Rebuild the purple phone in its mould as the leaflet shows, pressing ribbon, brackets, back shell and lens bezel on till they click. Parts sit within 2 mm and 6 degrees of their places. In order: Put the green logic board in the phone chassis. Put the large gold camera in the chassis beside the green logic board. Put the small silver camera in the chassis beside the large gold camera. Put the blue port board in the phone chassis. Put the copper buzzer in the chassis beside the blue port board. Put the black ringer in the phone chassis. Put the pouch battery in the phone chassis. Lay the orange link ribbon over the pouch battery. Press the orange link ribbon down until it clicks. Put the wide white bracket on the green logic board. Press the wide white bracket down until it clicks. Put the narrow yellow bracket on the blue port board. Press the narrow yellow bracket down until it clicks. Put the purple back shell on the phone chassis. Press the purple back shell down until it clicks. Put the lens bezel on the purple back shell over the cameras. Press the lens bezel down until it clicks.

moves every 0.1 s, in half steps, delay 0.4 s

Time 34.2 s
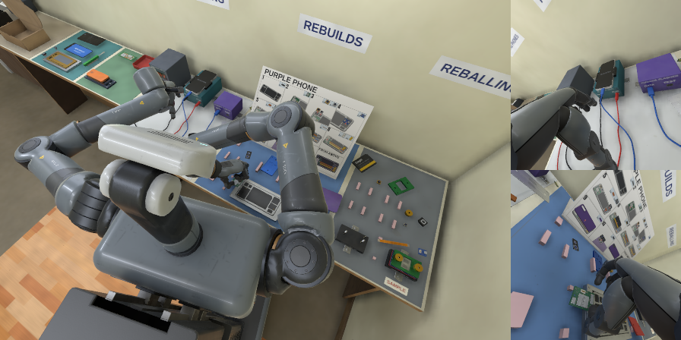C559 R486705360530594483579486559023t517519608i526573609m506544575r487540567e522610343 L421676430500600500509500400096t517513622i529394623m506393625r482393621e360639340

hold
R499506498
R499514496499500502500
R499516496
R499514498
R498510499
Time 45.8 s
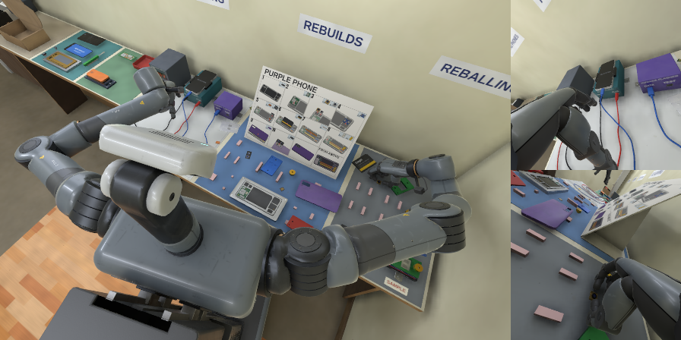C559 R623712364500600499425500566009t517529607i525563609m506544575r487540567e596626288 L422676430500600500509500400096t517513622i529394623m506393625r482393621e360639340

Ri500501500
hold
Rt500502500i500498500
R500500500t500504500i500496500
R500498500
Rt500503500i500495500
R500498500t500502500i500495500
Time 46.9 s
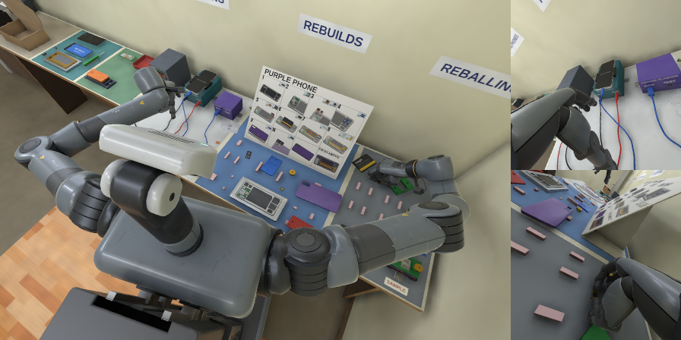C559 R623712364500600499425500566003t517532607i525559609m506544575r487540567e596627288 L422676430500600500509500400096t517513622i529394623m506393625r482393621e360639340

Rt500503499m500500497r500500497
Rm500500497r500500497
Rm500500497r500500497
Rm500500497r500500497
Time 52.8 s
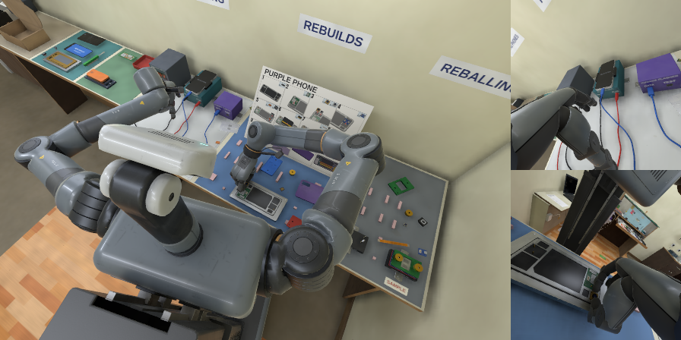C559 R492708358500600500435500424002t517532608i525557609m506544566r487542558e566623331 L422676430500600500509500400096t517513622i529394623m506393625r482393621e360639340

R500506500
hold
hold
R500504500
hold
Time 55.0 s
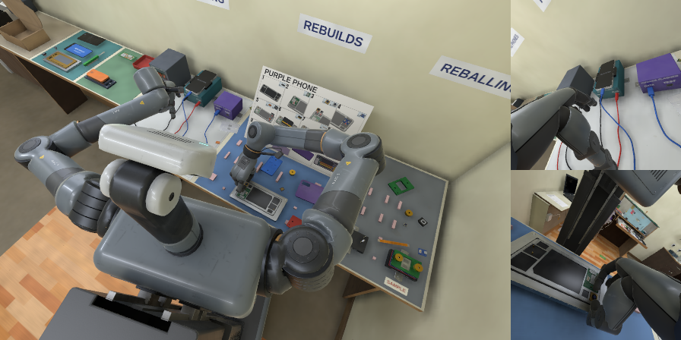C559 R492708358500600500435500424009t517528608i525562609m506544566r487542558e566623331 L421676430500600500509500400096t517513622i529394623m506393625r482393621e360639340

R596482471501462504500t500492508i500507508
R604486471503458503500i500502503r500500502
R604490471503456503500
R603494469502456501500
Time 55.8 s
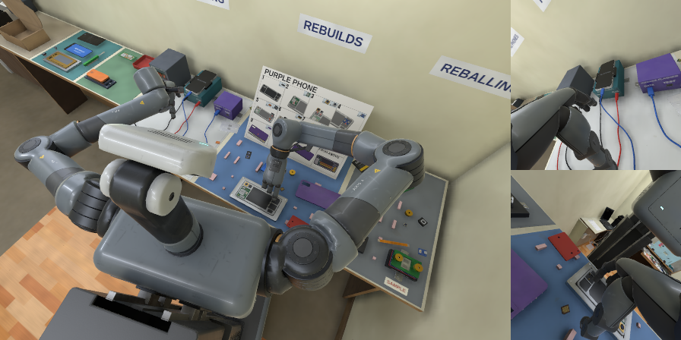C559 R522699349495600503473501404045t517505621i527588623m506544575r487540567e580613319 L422676430500600500509500400096t517513622i529394623m506393625r482393621e360639340

R603498469504456501500
R605500468504458501500
R605502468504458501500
R604502471506456500500
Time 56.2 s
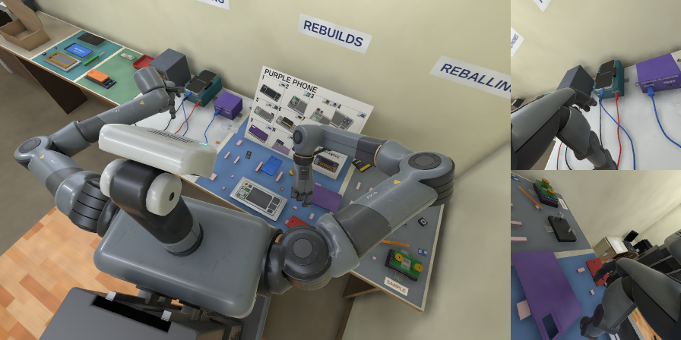C559 R544698343493600504504504400045t517505621i527588623m506544575r487540567e587609307 L422676430500600500509500400096t517513622i529394623m506393625r482393621e360639340

R604502471506456500500
R606504470506458500500
R603504469506458500500
R603506469508456500500
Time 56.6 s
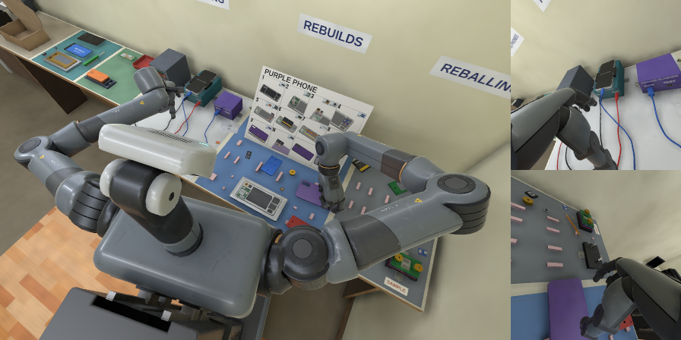C559 R567698336490599505535508407045t517505621i527588623m506544575r487540567e593605292 L422676430500600500509500400096t517513622i529394623m506393625r482393621e360639340

R606508470508456500500
R606510470508458498500
R602510471508460498500
R583512476508468498500
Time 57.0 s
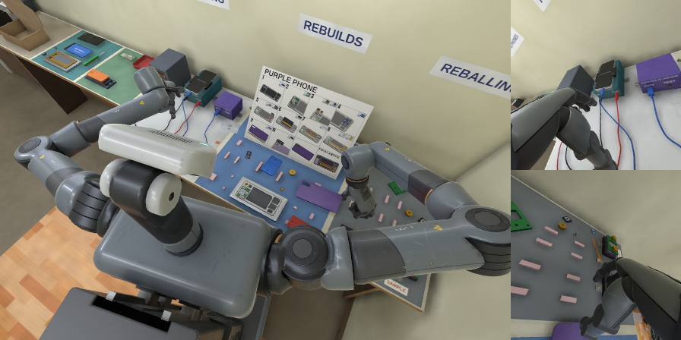C559 R590699330487599506563513423045t517505621i527588623m506544575r487540567e596603275 L422676430500600500509500400096t517513622i529394623m506393625r482393621e360639340

R559512482506476498500
R535512491504486499500
R518508497502492499500
R506504500
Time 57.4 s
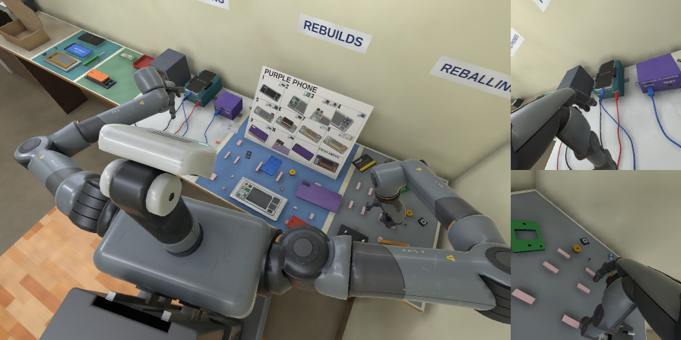C559 R612701324485599507583516447045t517505621i527588623m506544575r487540567e594603259 L422676430500600500509500400096t517513622i529394623m506393625r482393621e360639340

R502502499
hold
hold
hold
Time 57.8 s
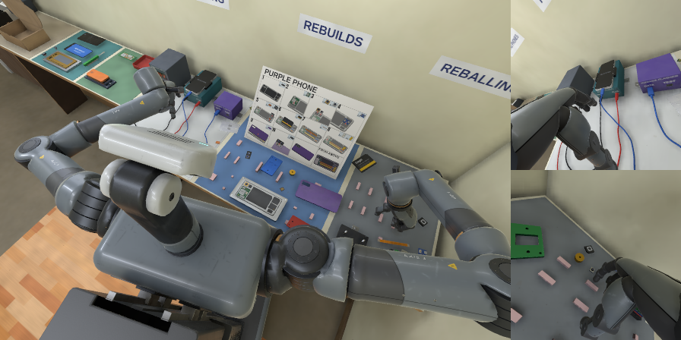C559 R618703322484598508588517456045t517505621i527588623m506544575r487540567e594603255 L422676430500600500509500400096t517513622i529394623m506393625r482393621e360639340

R505502503
R512502505
R514502505
R514502505
R512506505
R509510504
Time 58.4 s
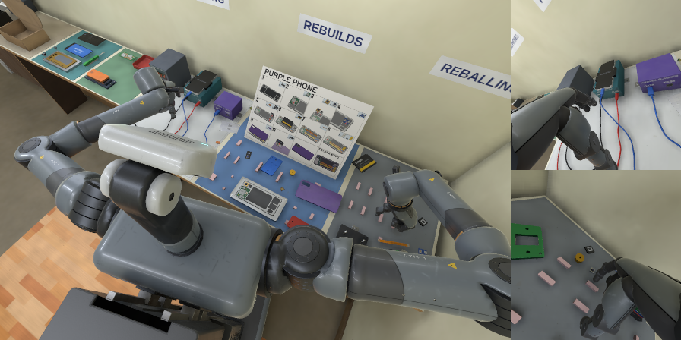C559 R619703322485598508588517456045t517505621i527588623m506544575r487540567e594603255 L421676430500600500509500400096t517513622i529394623m506393625r482393621e360639340

R505512503
R502512501
R500508500
R499504498
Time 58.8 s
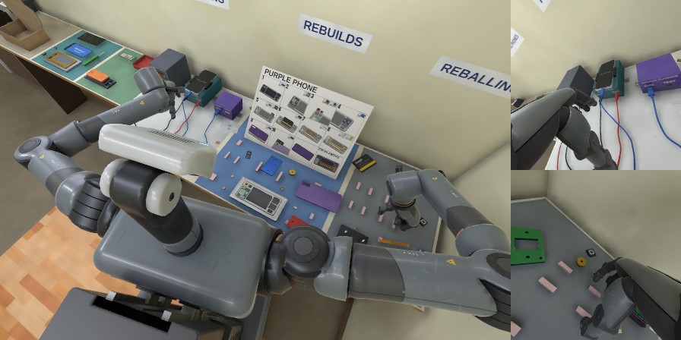C559 R622704323484598508588517456045t517505621i527588623m506544575r487540567e594604257 L422676430500600500509500400096t517513622i529394623m506393625r482393621e360639340

hold
hold
R503502497
R507502496
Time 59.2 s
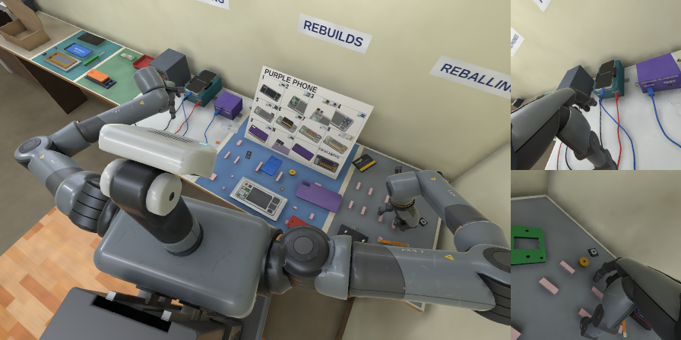C559 R623706324484598508588517456045t517505621i527588623m506544575r487540567e595604258 L422676430500600500509500400096t517513622i529394623m506393625r482393621e360639340

R511502493
R513500493
R511500493i500503500
R507502496i500503499
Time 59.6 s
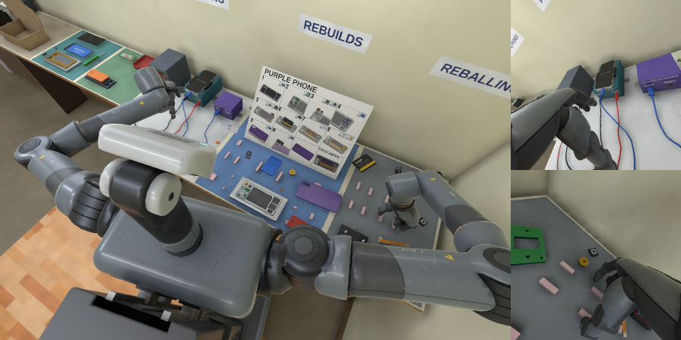C559 R623706324485599508588517456044t517505621i527587623m506544575r487540567e595604258 L421676430500600500509500400096t517513622i529394623m506393625r482393621e360639340

hold
R502500499
Ri500503500
Ri500502500
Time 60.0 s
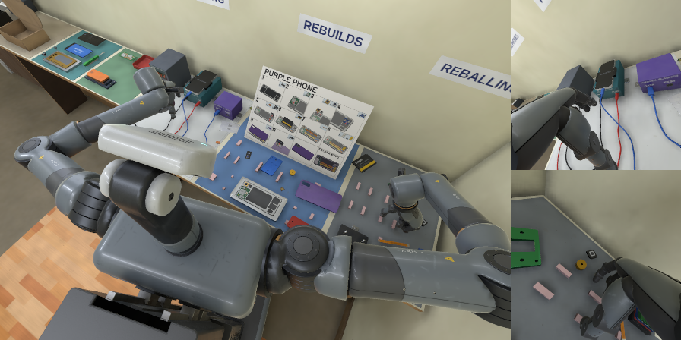C559 R625706322485599508588517456044t517505621i527586623m506544575r487540567e594604258 L421676430500600500509500400096t517513622i529394623m506393625r482393621e360639340

Ri500500501
hold
hold
R502502499i500499500
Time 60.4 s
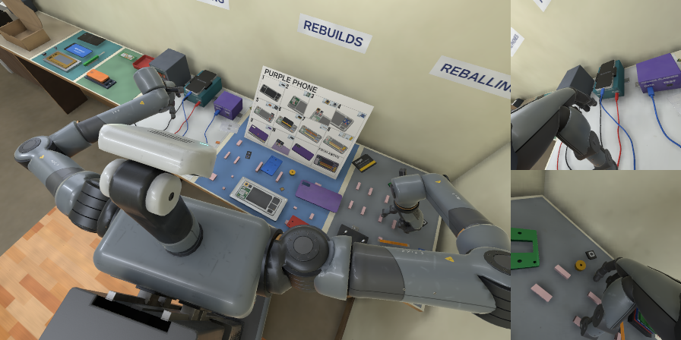C559 R625706322485599508588517456045t517505621i527589622m506544575r487540567e594604257 L422676430500600500509500400096t517513622i529394623m506393625r482393621e360639340

R505502497
R509502494i500499500
R513502493
R511500495
R509500496
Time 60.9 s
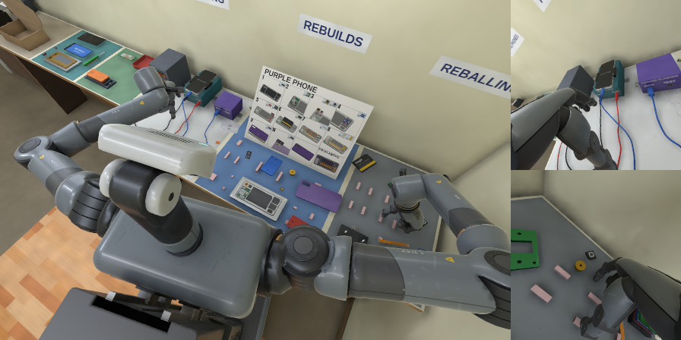C559 R626706322485599508588517456045t517505621i527588622m506544575r487540567e594604257 L421676430500600500509500400096t517513622i529394623m506393625r482393621e360639340

Ri500502500
hold
Ri500502500
Ri500502500
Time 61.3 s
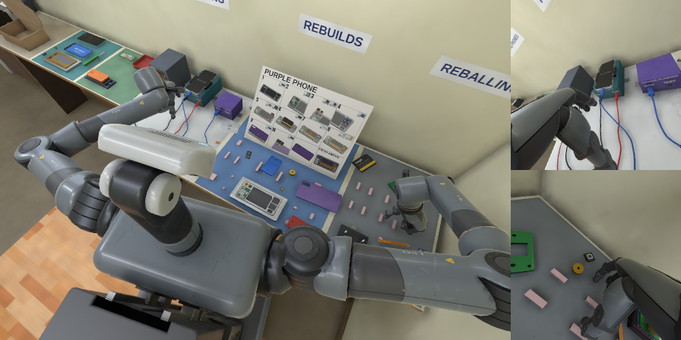C559 R628706321485599508588517456044t517505621i527587622m506544575r487540567e594604257 L421676430500600500509500400096t517513622i529394623m506393625r482393621e360639340

R500500500t500502497i500498496
R500490500t500508490i499492489
R500480500t500512487i499488487
R504478499499502498500t500511490i499489491
R507482496t500510495i499490496
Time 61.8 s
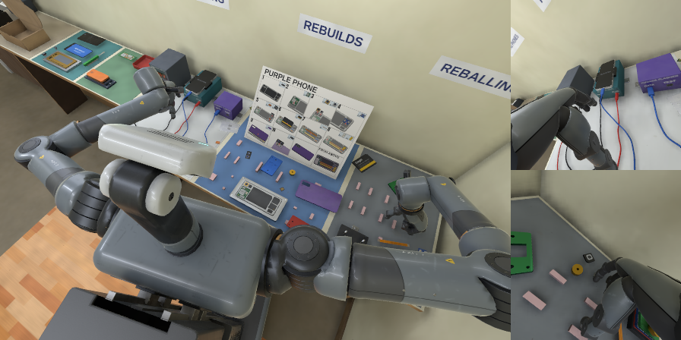C559 R628706320485599508588517456044t517505621i527587622m506544575r487540567e594604257 L421676430500600500509500400096t517513622i529394623m506393625r482393621e360639340

R513490495497504497500t500509498i499491499
R519494493494506493500t500512499i499489499
R521498493494508491500i499495500
R521500493496506491500i499495500
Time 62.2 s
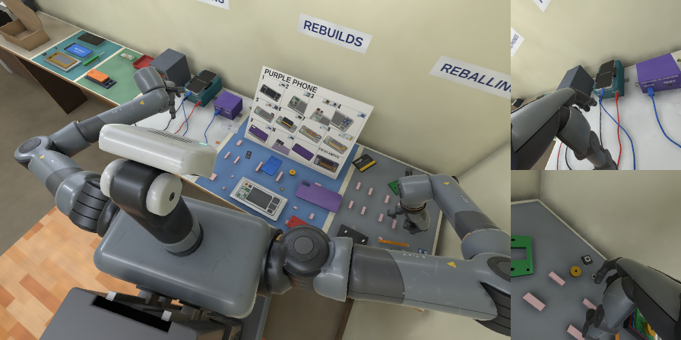C559 R629703320485599508588517455028t517516609i527576610m506544575r487540567e594604255 L422676430500600500509500400096t517513622i529394623m506393625r482393621e360639340

R522504490496506491500t501494500i500499500
R522508490496506493500t501496499i500496498m500500497r500500497
R520510491496506493500t500499500i500499500m500501500r500499500
R518512491496506493500m500500501r500500501
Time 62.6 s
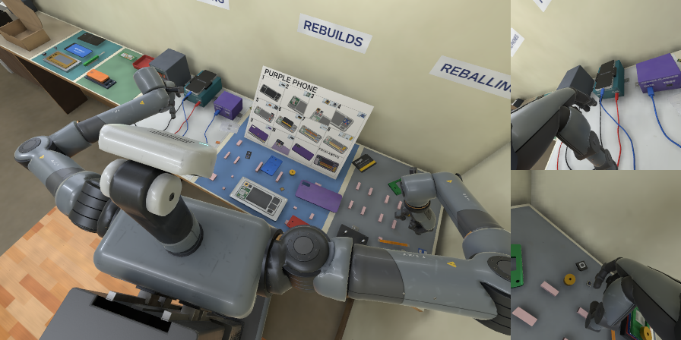C559 R632702319490599505586512451010t517528608i526564609m506544575r487540567e594604256 L422676430500600500509500400096t517513622i529394623m506393625r482393621e360639340

R514516492496506493500t499504500m500500502
R511520495497504495500t500501500i500499500r500501500
R510518497t501503499i500497499m500500498r500500498
R504514499499502498500t500499500i500499500m500500499r500500499
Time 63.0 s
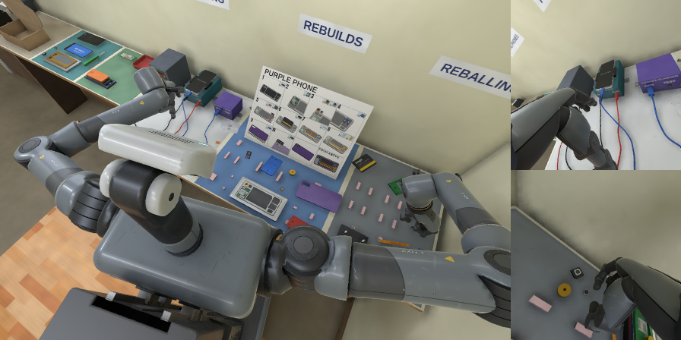C559 R637703317496600502585505447011t518526607i525562608m506544573r487540565e595604258 L422676430500600500509500400096t517513622i529394623m506393625r482393621e360639340

R501508498t500502499i500498499m500500499
R502504499t499501501i500502501m500500501r500500501
R500502500
Rt500501501
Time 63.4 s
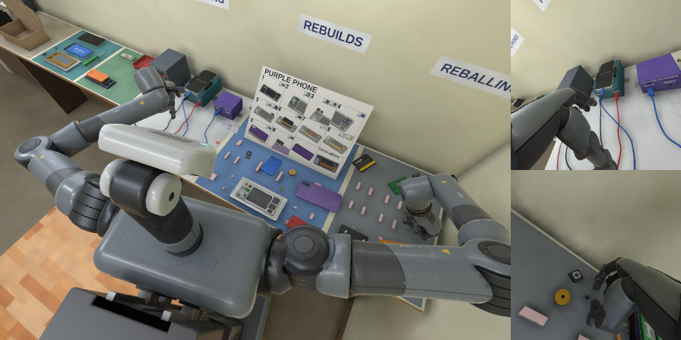C559 R640707316499600500583501444007t517529607i525561609m506544575r487540566e596606262 L422676430500600500509500400096t517513622i529394623m506393625r482393621e360639340

Ri500501500
hold
hold
R501508504500494500500
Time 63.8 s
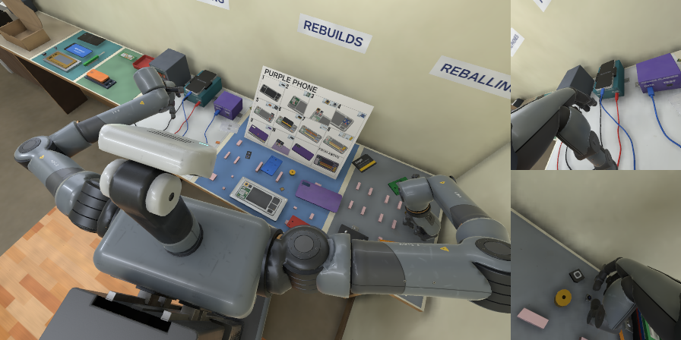C559 R640708315500600500583500443006t517530608i525562609m506544575r487540566e596606263 L422676430500600500509500400096t517513622i529394623m506393625r482393621e360639340

R502514506500490500500
R501516504500492500500
R501514502500494500500
R501510502
R500504500
hold
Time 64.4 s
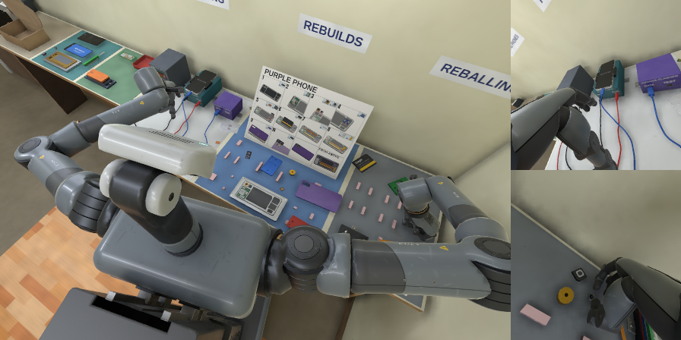C559 R640710316500600500585500447006t517531608i525562609m506544575r487540567e596606263 L422676430500600500509500400096t517513622i529394623m506393625r482393621e360639340

hold
R500500500t500504500i499495500
R500498500
Rt500504500
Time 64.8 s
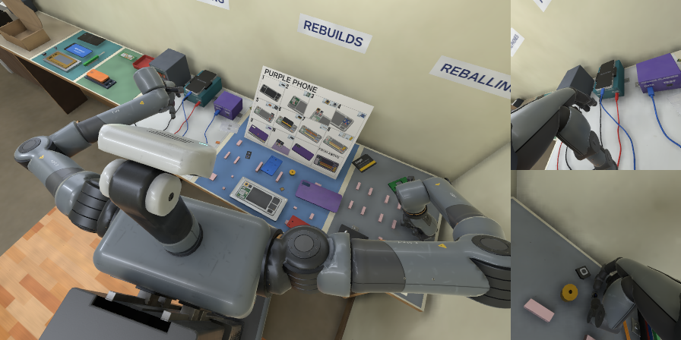C559 R640712316500600500586500449006t517531608i525562609m506544575r487540567e596607264 L421676430500600500509500400096t517513622i529394623m506393625r482393621e360639340

Rt500503500i499495500
Rt500498500i500499500
Rt501501498i500497498m500500499r500500499
Rt501502498i500497497m500500497r500500497
Rt501504498i500496498
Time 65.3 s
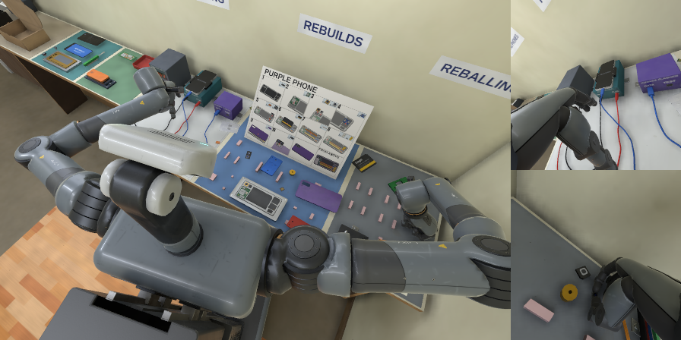C559 R641712316500600500586500449000t517534608i525558609m506544575r487540567e596607264 L422676430500600500509500400096t517513622i529394623m506393625r482393621e360639340

Rm500500497r500500497
Rm500500497r500500497
Rm500500497r500500497
Rm500500497r500500497
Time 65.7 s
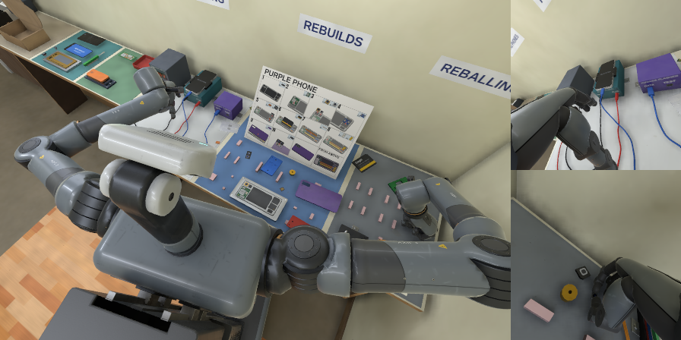C559 R640712316500600500586500449000t517534607i525556608m506544574r487540566e596607264 L422676430500600500509500400096t517513622i529394623m506393625r482393621e360639340

R500498500
R500492500m500500497r500501498
R498484501
R488476503500504500500
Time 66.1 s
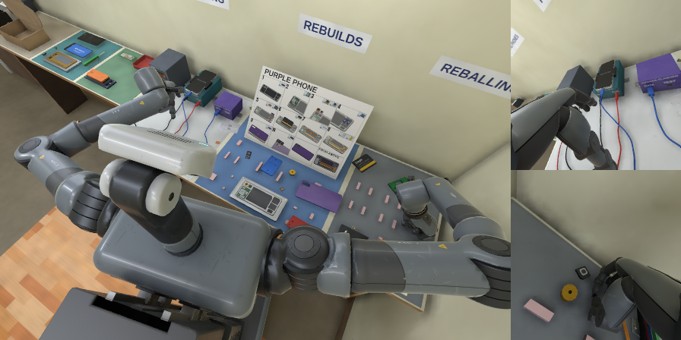C559 R640712316500600500586500449000t517534607i525556609m506544570r487540562e596607264 L422676430500600500509500400096t517513622i529394623m506393625r482393621e360639340

R475470507500508500500m500500498r500501499
R454470512500516500500
R433472520500524500500
R413478525498530501500
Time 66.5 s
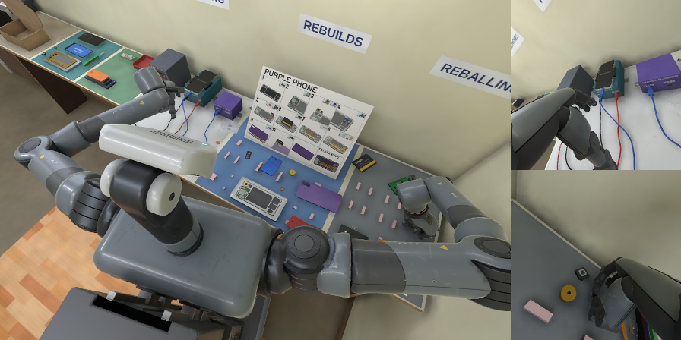C559 R640710316500600500586500449000t517534607i525556609m506544567r487541559e596606263 L422676430500600500509500400096t517513622i529394623m506393625r482393621e360639340

R402482528498534501500
R394484530498536501500e502498549
R392486530498538501500
R392488530500538500500
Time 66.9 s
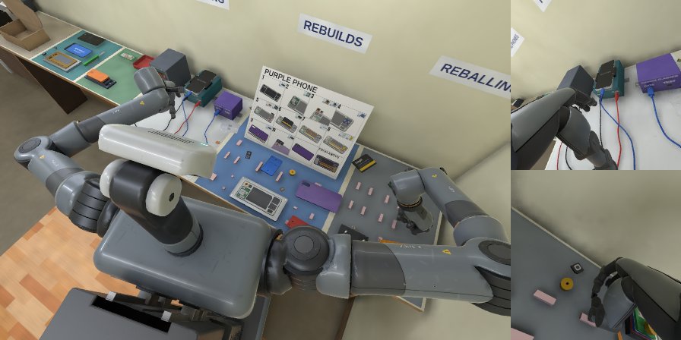C559 R631703319500600501580500439000t517534607i525556609m506544565r487542558e595605262 L422676430500600500509500400096t517513622i529394623m506393625r482393621e360639340

R394492530498538501500
R394496530498536501500
R392496530501536502500
R392498530501538502500
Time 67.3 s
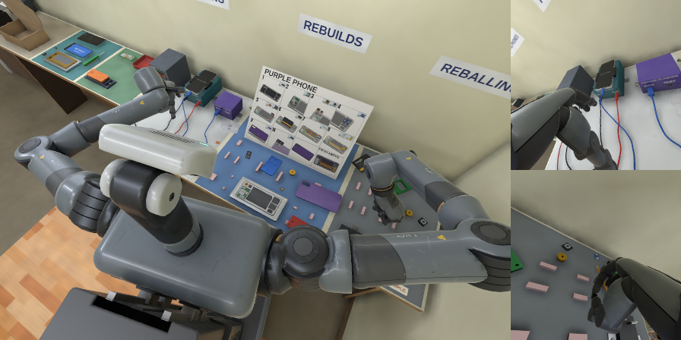C559 R609700325500600500561500421000t517534607i525556609m506544565r487542558e596605271 L422676430500600500509500400096t517513622i529394623m506393625r482393621e360639340

R394498530498538501500e488510563
R394498530500538500500e484510564
R392500530501538502500
R392502530501538502500
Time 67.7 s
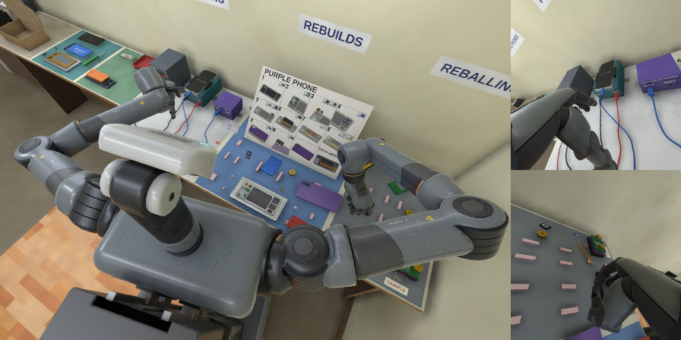C559 R585698332501600500537500407000t517534607i525556609m506544565r487542558e596607283 L422676430500600500509500400096t517513622i529394623m506393625r482393621e360639340

R392504530501538502500
R392504530501538502500
R392504530500538500500
R392506530500538500500e469518554
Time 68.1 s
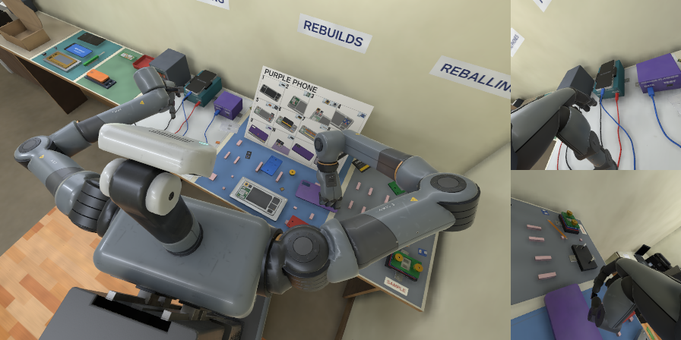C559 R562698338501600500510500400000t517534607i525556609m506544565r487542558e592610297 L421676430500600500509500400096t517513622i529394623m506393625r482393621e360638340

R392508530502538501500
R392510530502536501500
R392512530501538502500
R393516532501538502500
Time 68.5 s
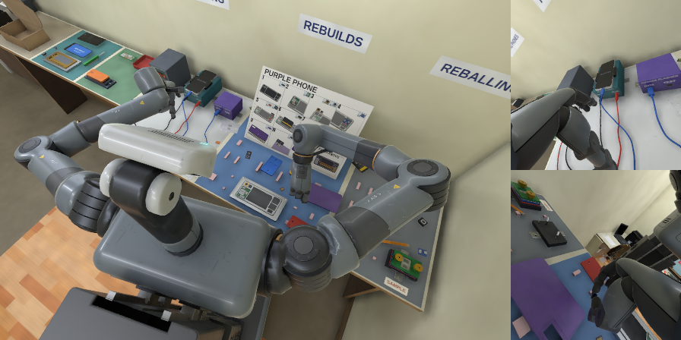C559 R539698344501600499482499402000t517534607i525556609m506544565r487542558e587615309 L422676430500600500509500400096t517513622i529394623m506393625r482393621e360638340

R397518531502536501500
R417520524502530501500
R441520518502522501500
R466518511502512501500
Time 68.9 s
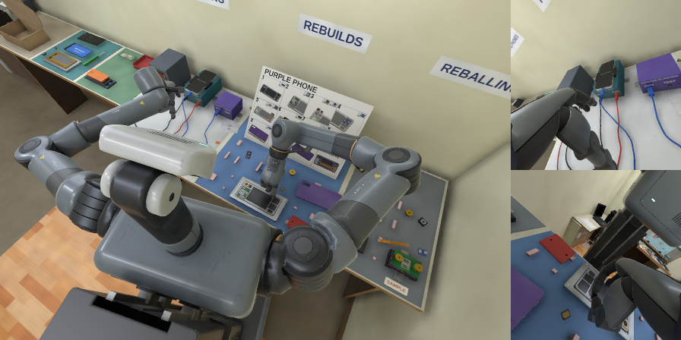C559 R516700350501600499456500410000t517534607i525556609m506544565r487542558e580620319 L422676430500600500509500400096t517513622i529394623m506393625r482393621e360639340

R485514504501506502500
R496510501
hold
R500500500
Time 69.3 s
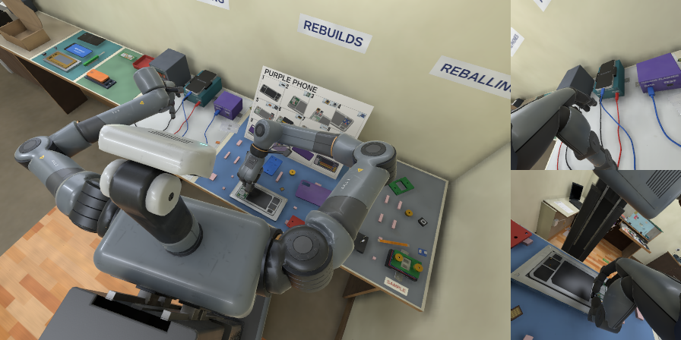C559 R497704355501600499438500422000t517534607i525556609m506544565r487542558e572625327 L421676430500600500509500400096t517513622i529394623m506393625r482393621e360639340

hold
hold
R500504500
R500510500
